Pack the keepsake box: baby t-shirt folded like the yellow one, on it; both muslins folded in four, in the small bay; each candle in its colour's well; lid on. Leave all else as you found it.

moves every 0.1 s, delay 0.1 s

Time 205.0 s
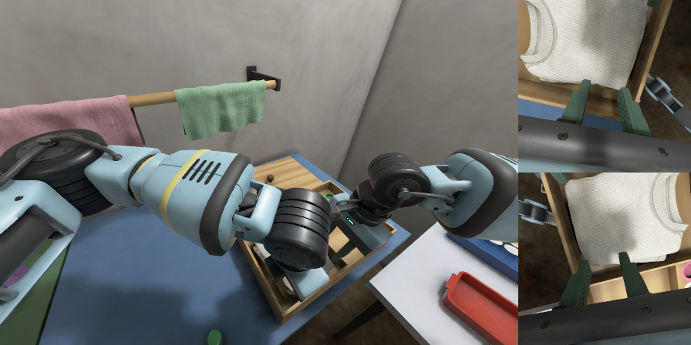C538 R538593305474597500454488588041e623539272 L513593292507598516546511412042e433531299 E500538

R513461506506510496504 L497461507504508504503e499474495
R514463505507512496500 L497463509505510505500e500474494
R516465505508514496503 L498465512506512505504e500477494
R517466505508515496500 L499466515506513505500e502480494
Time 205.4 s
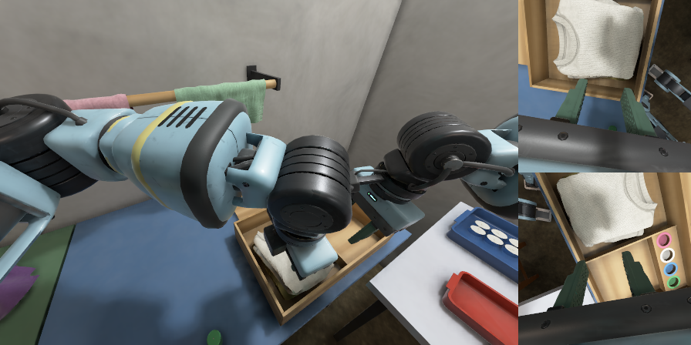C538 R544576307481597513468482593048e625531269 L512575295503597522532520407049e433520297 E500538

R517468504508515496503 L500468517506512505503e500481494
R518471503507514497500 L500471518506511505500
R518472503507513497503 L501472519506511504500
R518474502506512497500 L501474519505510504500
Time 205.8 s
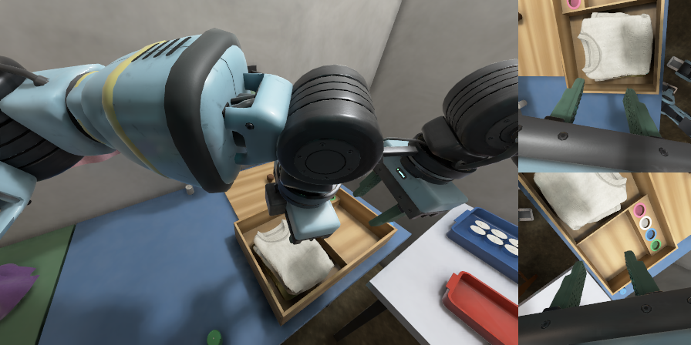C538 R552562309490596527488472595054e627525264 L512562302501595530514530405052e434513294 E500538

R517477502506511497500 L501476518505509504504
R516479502505510497500 L501479517505508503500
R514482502504508497500e501489493 L501482516504507502500
R508490501503505498500e501493495 L500490510502504501500
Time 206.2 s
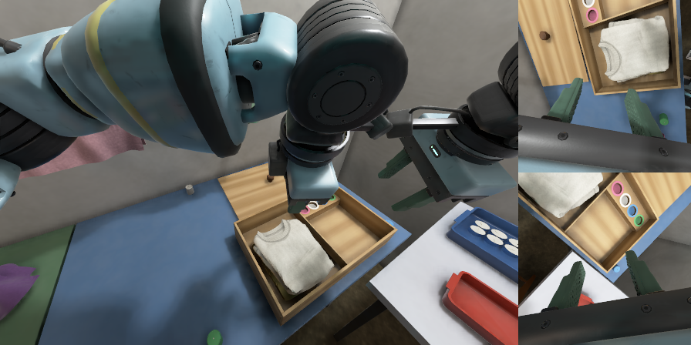C538 R559552310499593536501464593054e627521261 L512552310501593536499536407056e434510293 E500538

R502497501501502500503 L500497503
R500500500
hold
L500500500
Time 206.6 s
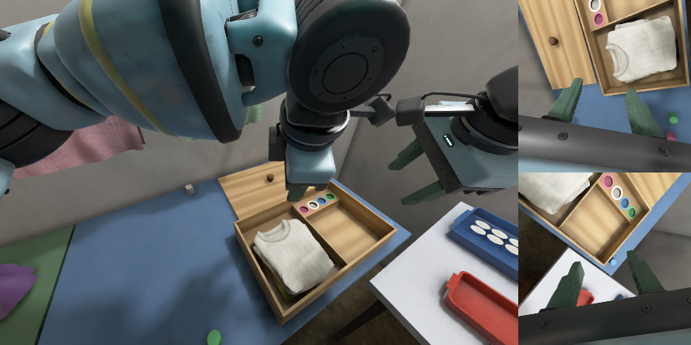C538 R560550310501593537504463593057e628521261 L512550312502593537497537407056e434509292 E500538

hold
hold
B501499503
B503496513
B506491527
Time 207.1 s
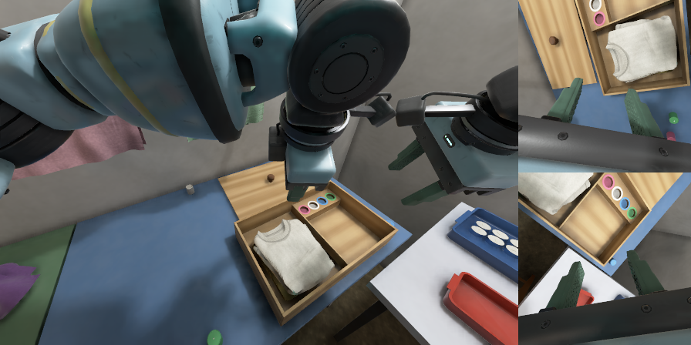C538 R560550310501593538504462593057e628521261 L512550312502593537497537407056e435509293 E500538

B509487541
B512483552
B514480562
B516478569
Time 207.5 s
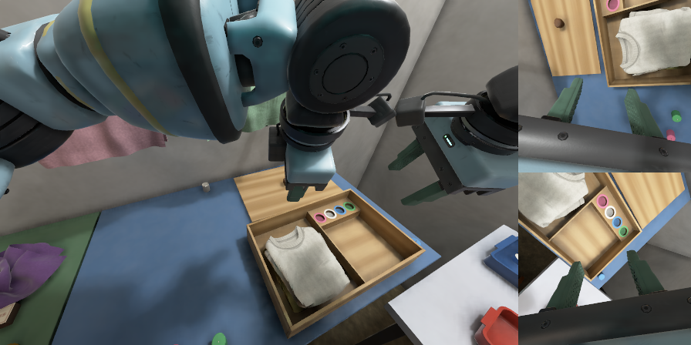C538 R560550310501593537504463593057e628521261 L512550312502593537497537407056e434509293 E500538

B517477573
B518477574
B518477573
B516479568
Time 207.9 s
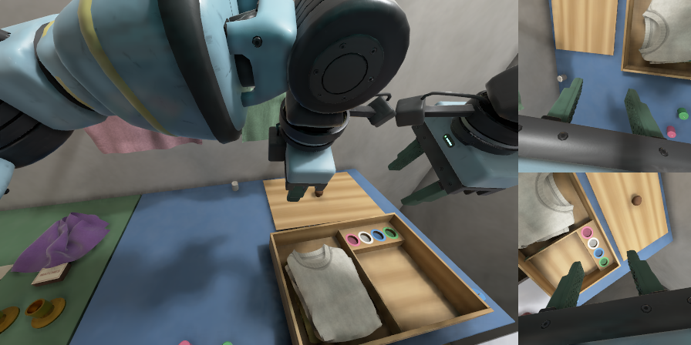C538 R560551310501593537504463593057e628521261 L512550312502593537497537407056e434509293 E500538

B514481561
B512484551
B509487540
B506492526
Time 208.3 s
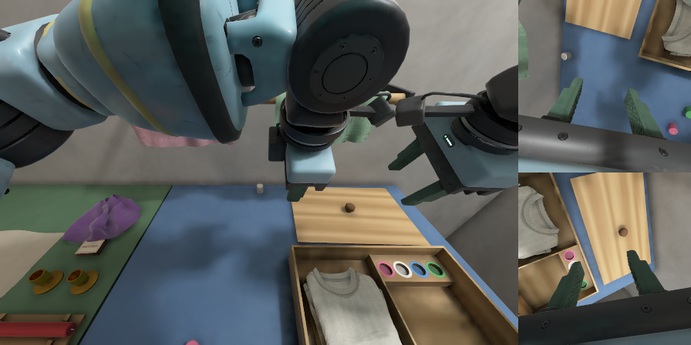C538 R560551310501593537504463593057e628521258 L512551312502593537497537407056e435509293 E500538

B502496512
hold
hold
hold
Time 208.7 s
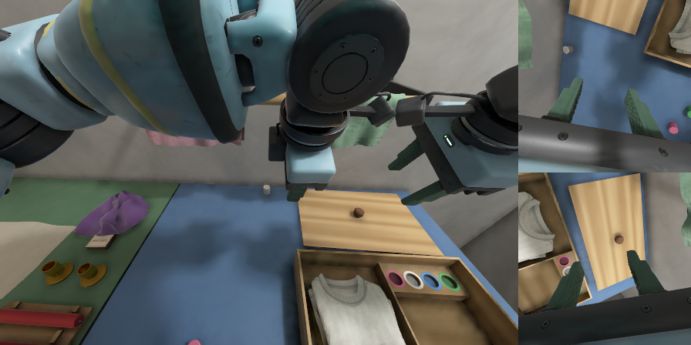C538 R560550310501593537504463593057e628521261 L512550312502593537497537407056e434509293 E500538

hold
R501490502501500500500 L501490502501500500500
R502478502502500500500 L503478503502500500500
R502471504503500500500 L504471505503500500500
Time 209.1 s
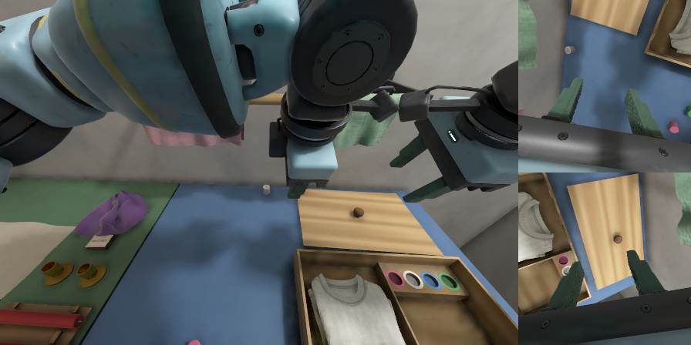C538 R560547310501592538504462592057e628520260 L513548312502592538497538408056e435508292 E500538

R503469507503501500500 L504469508504501500500
R503466511504501499500 L503466511504501500500
R503465513504500499500 L503464513504500500500
R502464515504500500500e491484502 L503464516504500500500e509484490
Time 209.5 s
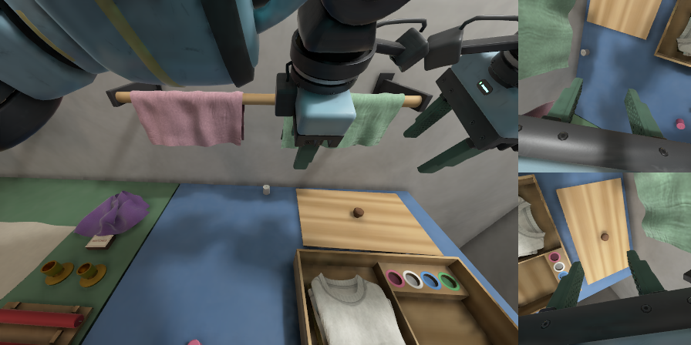C538 R562532315502590544504456590057e624514262 L514532317502590543496544410056e438501288 E500538

R502464518504500500500 L503464519504500500500e509484489
R502462524504500499500 L502463524504500500500
R502462528503500500500 L501462529503500500500
R501467531502500500500 L501467531
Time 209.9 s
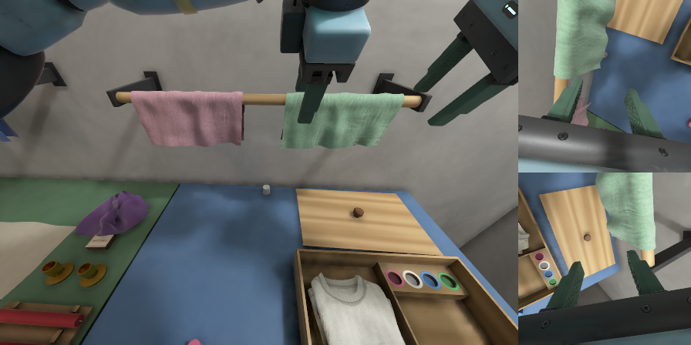C538 R562518323502588548504452588057e620509264 L515518325502588548496548412056e442497285 E500538

R502475530502500500500 L501474530502500500500
R501488526 L501487526
R501501521502501500500 L501501521502500499500
R501514516 L501515516
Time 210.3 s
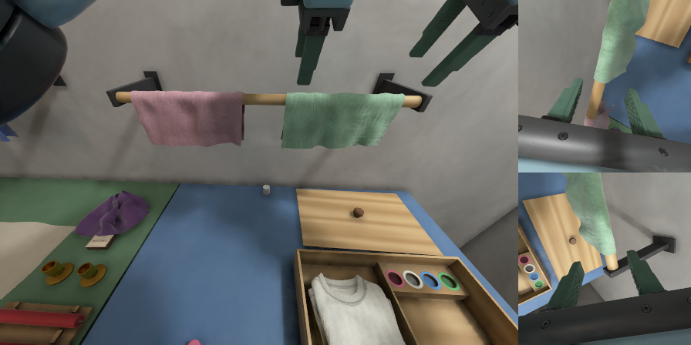C538 R563509335502587549504451587057e613504269 L516509337502587549496549413056e450495282 E500538

R501521512 L500521513
R501516507 L500515507
R501506502 L500506502
hold
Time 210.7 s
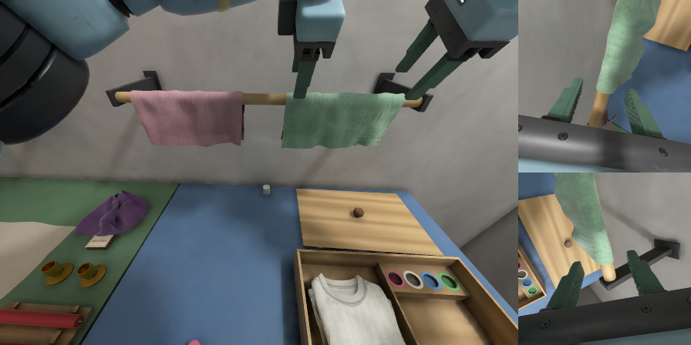C538 R563515339502587550505450586057e613508270 L516515341503587550496550413056e449499285 E500538

R499500499
hold
hold
R500502502498500500497 L501502502499500501497
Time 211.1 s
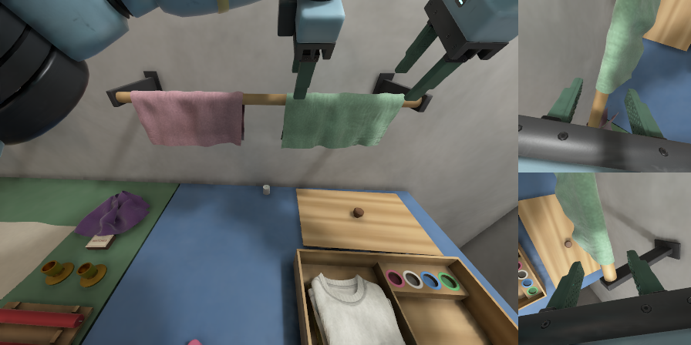C538 R563516339502587550505450586057e613508270 L516516341503587550496550413056e449499285 E500538

R500504503497500500500 L501504503497500501500
R500506504496500500497 L501506504496500500500
R501507504496500500500 L501508505496500500497
R500509505496500500497 L501510506495500500500
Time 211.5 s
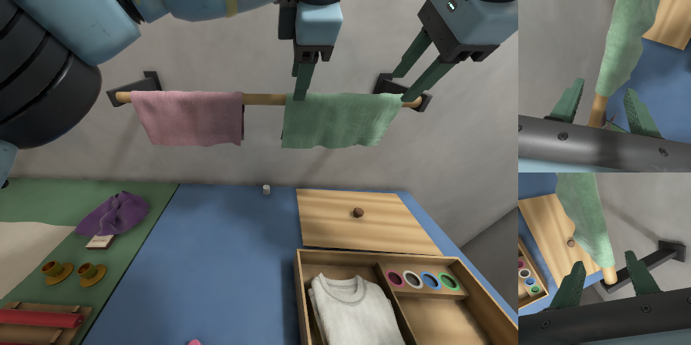C538 R563518341502589545504455589052e612508272 L516518343502589546496546411050e452500285 E500538

R500510505496500500500 L501510506495500500497
R500511506496500500497e497500503 L501510506496500500500
R501511506496500500500 L500511505497500500497
R501510505497500500497 L500511505497500500500e504502500
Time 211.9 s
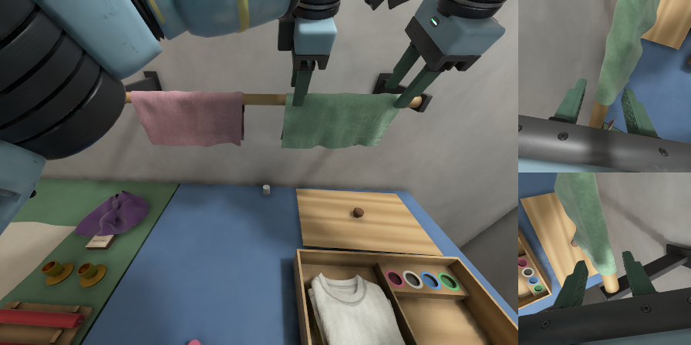C538 R563522343502591540504459591046e611509274 L517522345502592540496540409044e455502286 E500538

R500510504497500500500 L500509504497500500500e504499498
L501504502
hold
L500501500
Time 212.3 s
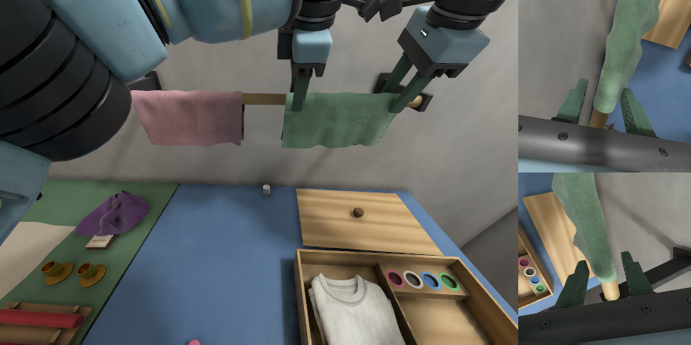C538 R563525344502593537505463593043e610510275 L517525346502593537496537407044e456503286 E500538

R500500500500500500497 L500501500500500500497
hold
R500500500500500500497 L500500500500500500497
hold
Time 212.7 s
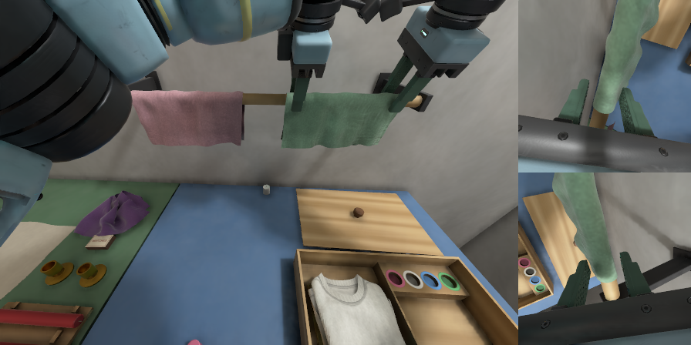C538 R563525344502593537505463593037e610510275 L517525347502593537496537407038e456503286 E500538

R500500500500500500497 L499499500500500500497
hold
R500500500500500500497 L500500500500500500497
hold
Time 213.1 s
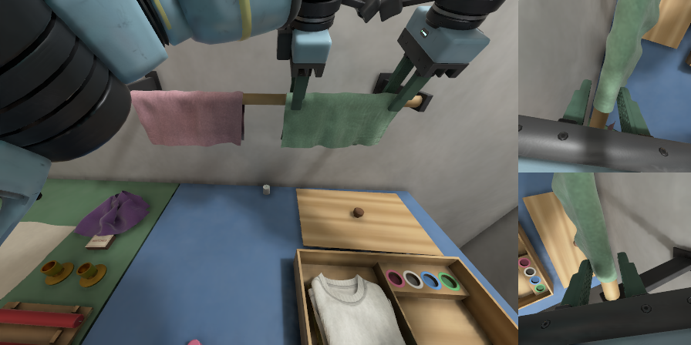C538 R563525344502593537505463593031e610510275 L517525347502593537496537407032e456503286 E500538

R500500500500500500497 L500500500500500500497
L500500500
R500500500500500500497 L500500500500500500497
hold
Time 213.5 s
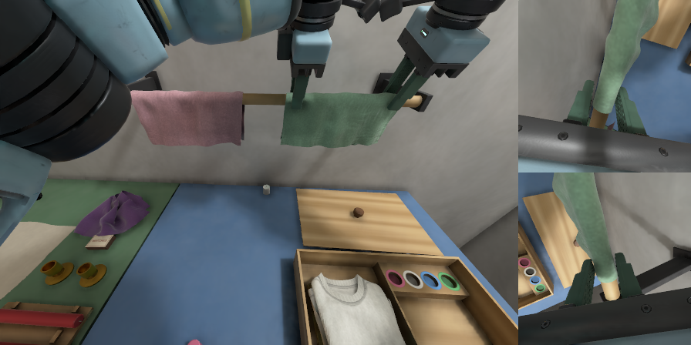C538 R563525344502593537505463593025e610510275 L517525346502593537496537407027e456503286 E500538

R500500500500500500497 L500500501500500500497
hold
L500499502501500500497
hold
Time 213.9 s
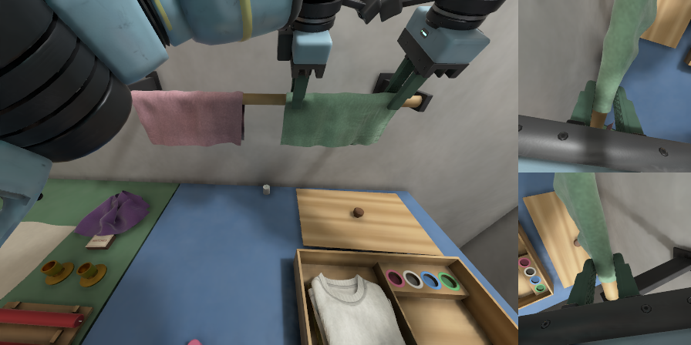C538 R563525344502593537504463593024e610510275 L517525346502593537495537407024e456503286 E500538

hold
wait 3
R500498500 L500497501
R500497500 L500496500
R500495499 L500494499
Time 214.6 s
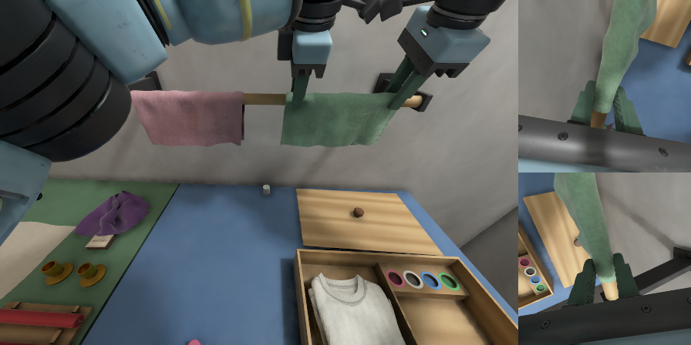C538 R563525344502593537504463593024e610509275 L517525346502593537495537407024e456503286 E500538

R500494499 L500493499
R500495499 L500494499
R500495499 L499495499
L499495500
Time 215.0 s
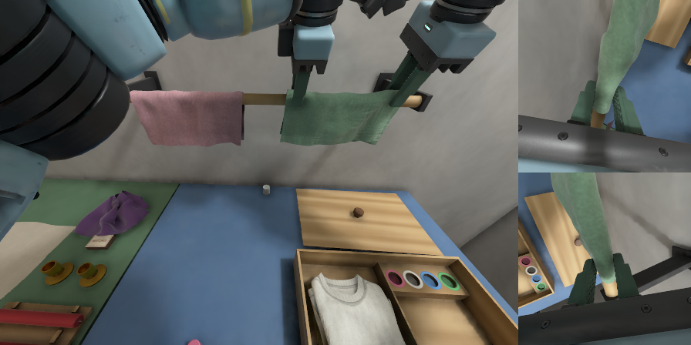C538 R563523343502593537504463593023e609509275 L517523345502593537495537407024e456502286 E500538

R500498500500500500497 L500496500
R500498500 L500497500500500500497
R500498500501500500497 L500498500
R500498500 L500498501500500500497
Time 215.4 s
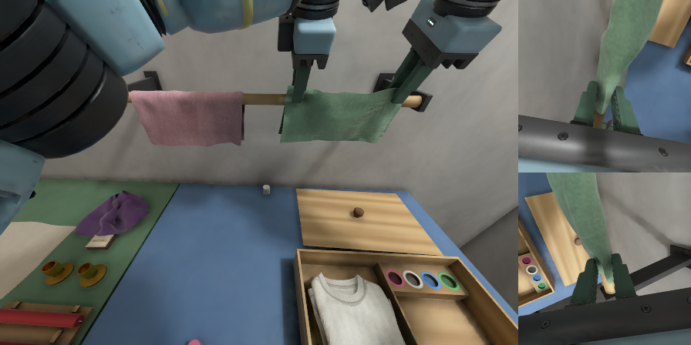C538 R563522343502593537504463593017e609508275 L517522345502593537495537407020e456501285 E500538

R500498500500500500497 L500498500e500496497
R500498499 L500499500501500500497e499494498
R499498499500500500497 L500499499e499494498
R500498499 L500498499500500500497
